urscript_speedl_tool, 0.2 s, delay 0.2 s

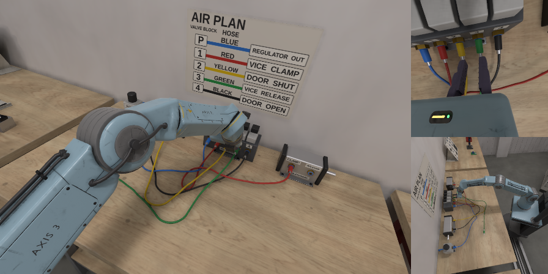R 148 477 582, 28 84 46, 92 -10 -39, 23. Base. Camera 571, 5 60 79, 100 -8 0

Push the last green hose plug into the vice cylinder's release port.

speedl(in_tool([-0.063, -0.191, -0.052, 0.48, 0.17, -0.46]), a=5)
rq_move(134)
set_base([0.000, 0.000, 0.00])
